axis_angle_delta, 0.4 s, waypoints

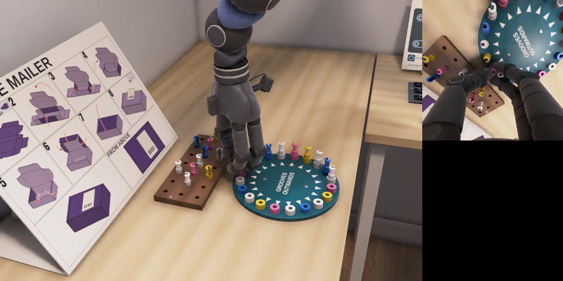R 706 -133 42, -4 -2 -100, -77 63 2, 0, tips 0 -8 175, 15 10 178, -15 2 175. Base. Camera 477 541 538, 33 -78 -53, -93 -36 -5

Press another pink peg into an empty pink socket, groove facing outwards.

position: -0.1 -0.1 -1.0; thumb: 0.0 1.6 -0.8; index: 0.0 -1.5 -0.6; middle: 0.0 -0.8 -0.4
base: 0.0 0.0 0.0
